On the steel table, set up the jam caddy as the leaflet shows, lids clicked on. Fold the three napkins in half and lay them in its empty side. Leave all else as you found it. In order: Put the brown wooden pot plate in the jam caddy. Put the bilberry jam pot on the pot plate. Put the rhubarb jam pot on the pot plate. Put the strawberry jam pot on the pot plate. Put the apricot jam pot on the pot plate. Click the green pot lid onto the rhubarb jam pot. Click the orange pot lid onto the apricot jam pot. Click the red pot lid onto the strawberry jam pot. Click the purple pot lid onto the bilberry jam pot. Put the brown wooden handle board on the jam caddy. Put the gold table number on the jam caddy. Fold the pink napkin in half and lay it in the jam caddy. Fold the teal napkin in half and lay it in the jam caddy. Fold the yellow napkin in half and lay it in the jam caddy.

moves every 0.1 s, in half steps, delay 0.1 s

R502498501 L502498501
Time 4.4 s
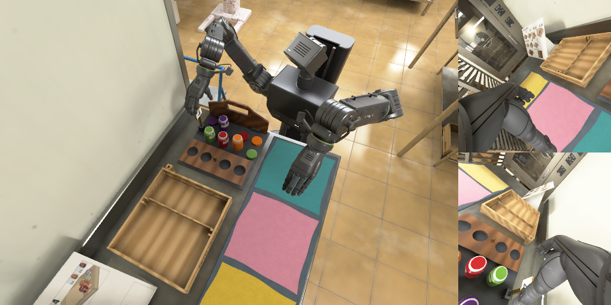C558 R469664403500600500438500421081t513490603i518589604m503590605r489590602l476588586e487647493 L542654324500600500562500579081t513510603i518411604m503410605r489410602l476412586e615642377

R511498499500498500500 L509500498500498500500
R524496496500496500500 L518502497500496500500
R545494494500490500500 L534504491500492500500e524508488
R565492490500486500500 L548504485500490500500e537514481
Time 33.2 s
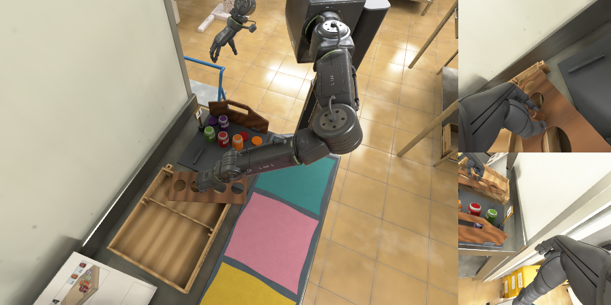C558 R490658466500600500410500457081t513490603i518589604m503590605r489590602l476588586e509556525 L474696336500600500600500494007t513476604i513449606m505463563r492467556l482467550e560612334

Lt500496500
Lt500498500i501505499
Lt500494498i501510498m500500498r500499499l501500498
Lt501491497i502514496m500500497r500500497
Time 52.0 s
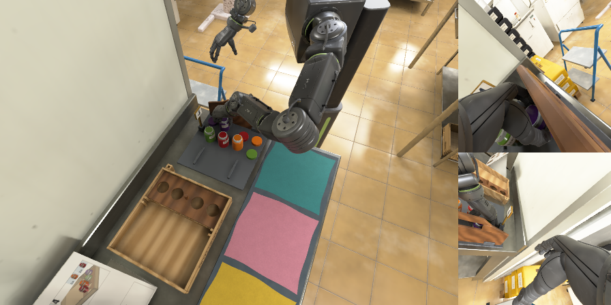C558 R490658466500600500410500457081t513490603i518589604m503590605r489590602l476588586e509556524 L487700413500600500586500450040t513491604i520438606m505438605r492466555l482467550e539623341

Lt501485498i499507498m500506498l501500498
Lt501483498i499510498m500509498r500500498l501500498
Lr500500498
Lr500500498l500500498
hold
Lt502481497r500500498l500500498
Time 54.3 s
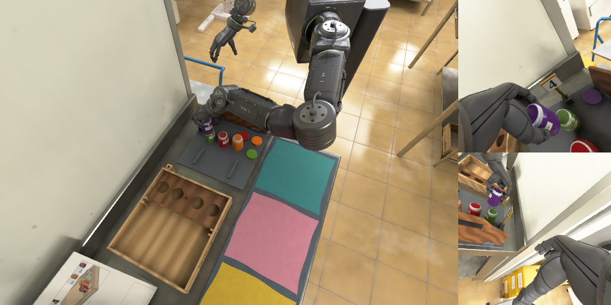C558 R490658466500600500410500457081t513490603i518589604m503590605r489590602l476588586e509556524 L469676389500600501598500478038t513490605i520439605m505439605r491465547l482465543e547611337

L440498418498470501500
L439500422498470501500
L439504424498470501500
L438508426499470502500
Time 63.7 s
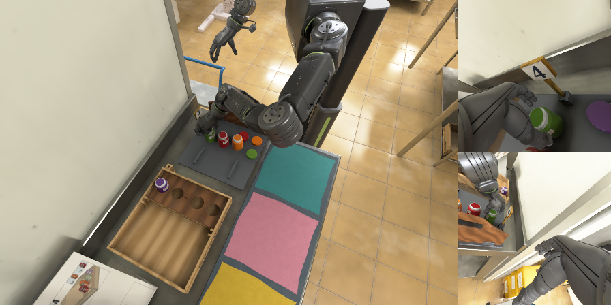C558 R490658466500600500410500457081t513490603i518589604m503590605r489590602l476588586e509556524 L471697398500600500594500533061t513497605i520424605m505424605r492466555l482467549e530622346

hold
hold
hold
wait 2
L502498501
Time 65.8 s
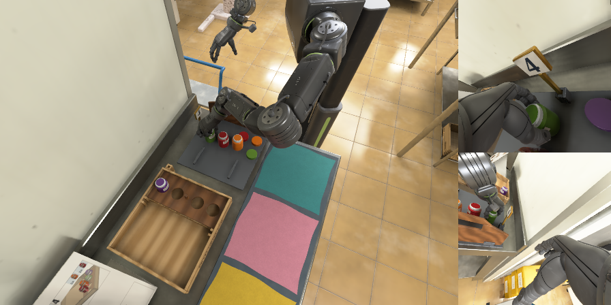C558 R490658466500600500410500457081t513490603i518589604m503590605r489590602l476588586e509556524 L471700398500600500594500533042t513492605i520438606m505438606r492466555l482467549e530624347

Lt500495500i500502500m500501500
Lt500487499i499503499m500505498r500500498l500500499
Lt501480497i499506498m500509497l500500498
L502500501t501481497i499508498r500500497
Lt501486498m500507498l501500498
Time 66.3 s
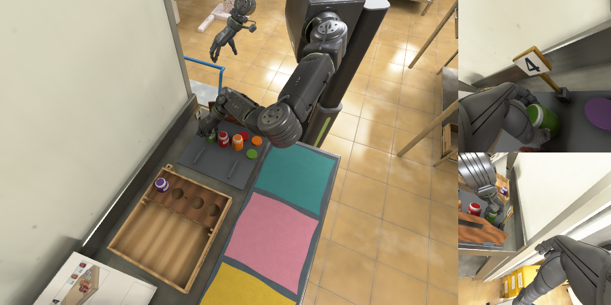C558 R490658466500600500410500457081t513490603i518589604m503590605r489590602l476588586e509556524 L471700398500600500594500533038t513490604i520439605m505438605r492466553l482467548e530624347

Lr500500498l501500498
Lr500500498
Lr500500498l500500498
hold
Lr500500498l500500498
L502490501
L502476501
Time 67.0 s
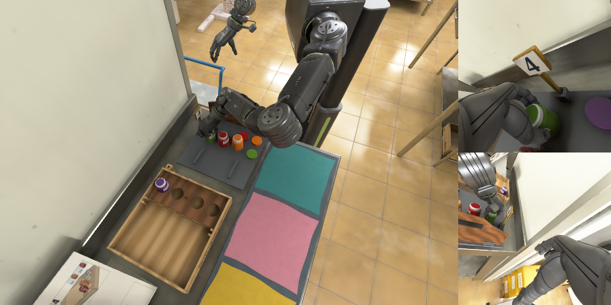C558 R490658466500600500410500457081t513490603i518589604m503590605r489590602l476588586e509556524 L471700398500600500594500533039t513490604i520439605m505439605r492466550l482467544e530624346

L500456500r500499498l500499499e502476494
L500434500
L496428486t501485498
L485436465t501483498i499509498m500508498r500499499l500499499
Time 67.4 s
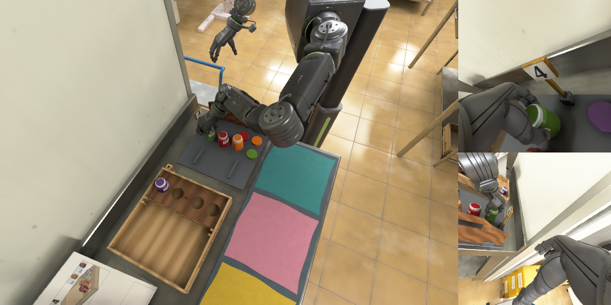C558 R490658466500600500410500457081t513490603i518589604m503590605r489590602l476588586e509556524 L471692398500600500594500533039t513490604i520439605m505439605r492466548l482466543e531620345

L476454439t501481497m500509498
L468474422t501480497i499510498
L467488413r499499500
L463492410
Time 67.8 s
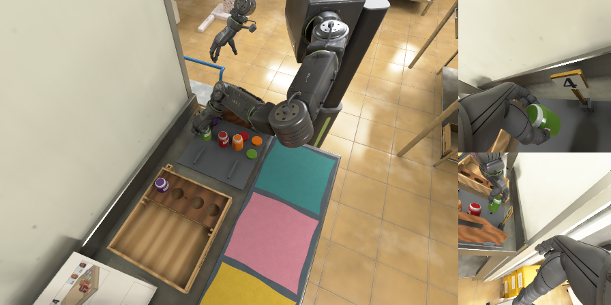C558 R490658467500600500410500457081t513490603i518589604m503590605r489590602l476588586e509556524 L468686389500600500594500533038t513490604i520439605m505439605r492465547l482465542e536616342

L463494412
L463496412e517490492
L463496410e510486495
L463496410
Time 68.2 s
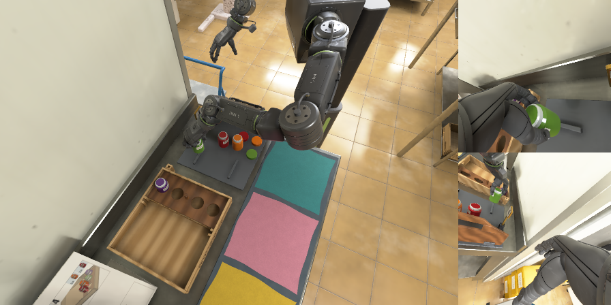C558 R490658466500600500410500457081t513490603i518589604m503590605r489590602l476588586e509556524 L460685372500600500594500533038t513490604i520440605m505439605r491464547l482465542e541614339

L463496410
L463494410
L464494408
L464494408
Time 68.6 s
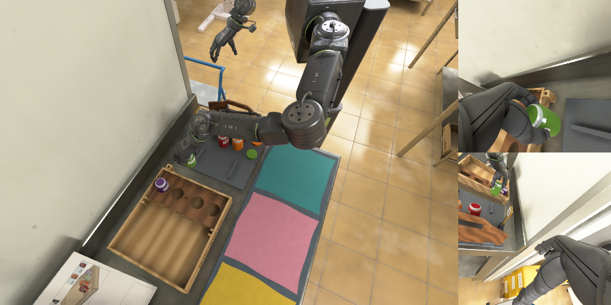C558 R490658466500600500410500457081t513490603i518589604m503590605r489590602l476588586e509556524 L453685356500600500594499533038t513490604i520440605m505439605r491464547l482465542e542613339

L463496410
L463496412
L467500420
L473506434
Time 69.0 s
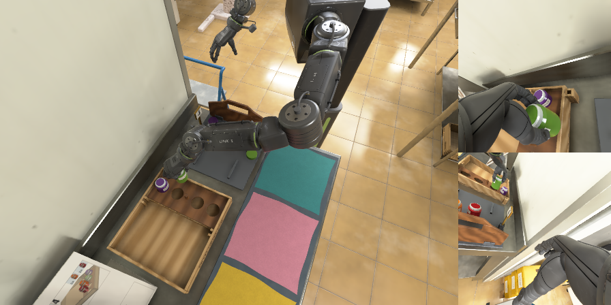C558 R490658466500600500410500457081t513490603i518589604m503590605r489590602l476588586e509556524 L447685340500600500594499533038t513490604i520440605m505439605r491464547l482465542e538614340

L482516455
L492522477
L498520493t503480497
hold
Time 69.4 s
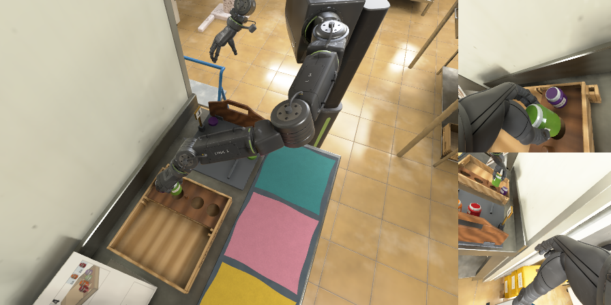C558 R490658466500600500410500457081t513490603i518589604m503590605r489590602l476588586e509556525 L443688332500600500594500533038t513490604i520440605m505439605r491464547l482465542e535616342

hold
L503498503
hold
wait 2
Lt500480497m500509497
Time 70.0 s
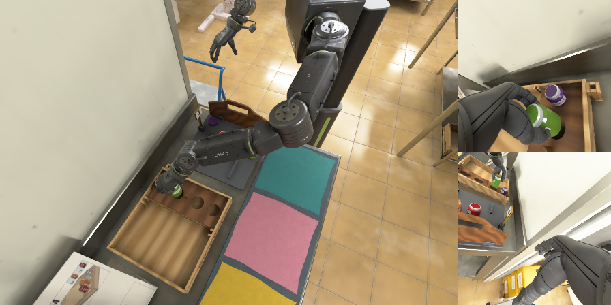C558 R490658466500600500410500457081t513490603i518589604m503590605r489590602l476588586e509556525 L443689332500600500594500533038t514490604i520439605m505439605r491464547l482465542e535616342

L503496505
hold
hold
hold
L503500503501500498500
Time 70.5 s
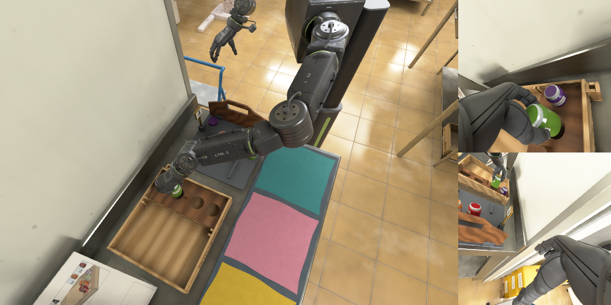C558 R490658466500600500410500457081t513490603i518589604m503590605r489590602l476588586e509556525 L443689332500600500594500533038t513490604i520440605m505439605r491464547l482465542e535616342

L503504503
L503508503501500496500
L503512503501500496500e485498508
L504516501e485502508
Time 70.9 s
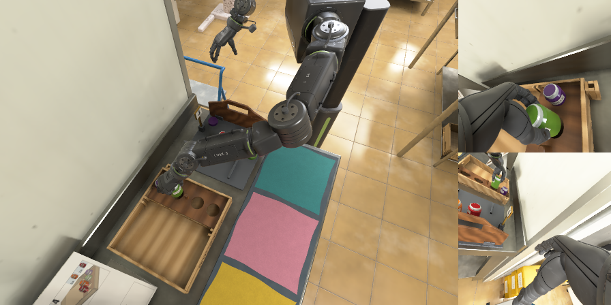C558 R490658466500600500410500457081t513490603i518589604m503590605r489590602l476588586e509556524 L444691333502600501594498533038t513490604i520440605m505439605r491464547l482465542e534617343

L502518501
L503522503
L503522503
L503520503
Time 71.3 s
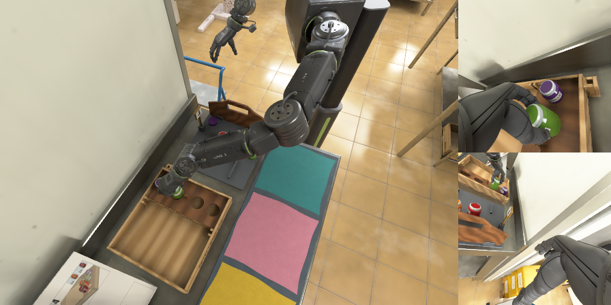C558 R490658466500600500410500457081t513490603i518589604m503590605r489590602l476588586e509556524 L443695332502600501594498533038t512490604i520440605m505439605r491464547l482465542e533618344

L503522503
L501520502
L501516502
L503510503
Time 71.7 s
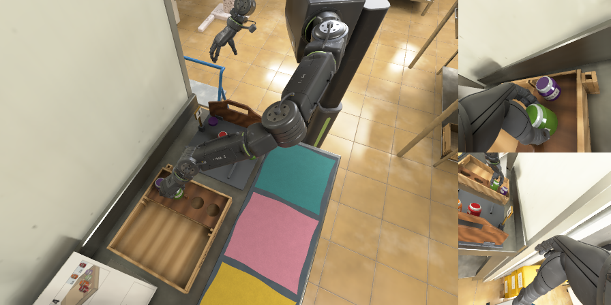C558 R490658466500600500410500457081t513490603i518589604m503590605r489590602l476588586e509556524 L443699332503600501594497533038t512490604i520440605m505439605r491464547l482465542e531620345

L503506503
hold
hold
hold
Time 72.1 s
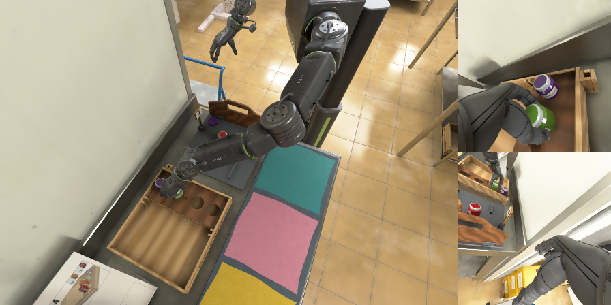C558 R490658466500600500410500457081t513490603i518589604m503590605r489590602l476588586e509556524 L443700333502600501594498533038t513490604i520440605m505439605r491464547l482465542e531620345

Lt502485498i499508498m500507498
Lt501495500i499503500m500502500
Lt500501500i500499500m500499500
L503498503i500498500m500498500
Lt500501500i500498500m500498500
Lt500502500i500497500m500497500
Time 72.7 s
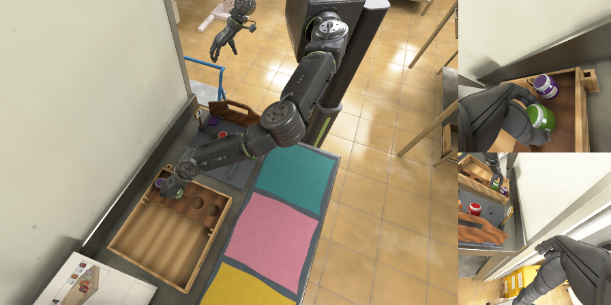C558 R490658466500600500410500457081t513490603i518589604m503590605r489590602l476588586e509556524 L444700333502600501594497533042t513492604i520438605m505437605r491464547l482465542e531620345

Lt500505500i500493500m500493500r500501501l500500501
L501496502i500491500m500491500r500501504l501502502
Lt500502500r500501503l500501503
Lt500498500r500501506l501502504
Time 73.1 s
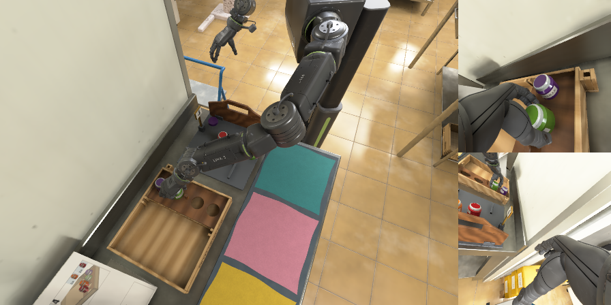C558 R490658466500600500410500457081t513490603i518589604m503590605r489590602l476588586e509556524 L444700332502600501594497533054t513496605i520430605m505430605r491465549l482466544e531620345

Lm500499500l500501505
hold
Lr500500502
Lt500499500
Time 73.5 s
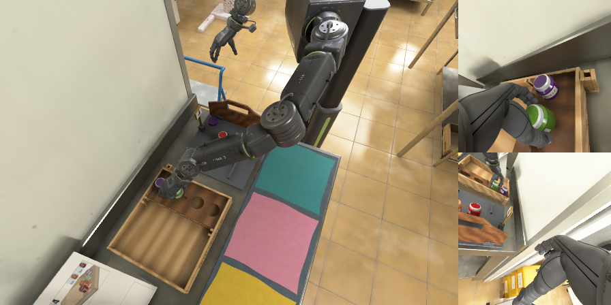C558 R490658466500600500410500457081t513490603i518589604m503590605r489590602l476588586e509556524 L443700332502600501594497533054t513494605i520428605m505428605r491466554l482468549e531620345

Ll501500501
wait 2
L505490504t500501500i499498500m500499500
L507480504t500502500m500498500
L507458504
L507438506i500498500m500498500
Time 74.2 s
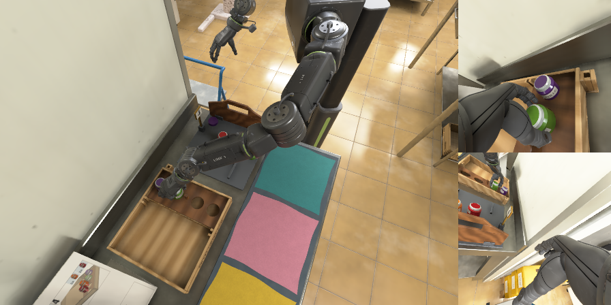C558 R490658466500600500410500457081t513490603i518589604m503590605r489590602l476588586e509556524 L444698333502600501594498533056t513495605i520427605m505427605r491466555l482468550e533619344

L509424511500504500500
L515424519500508500500
L525444534500520500500
L536468550500530500500
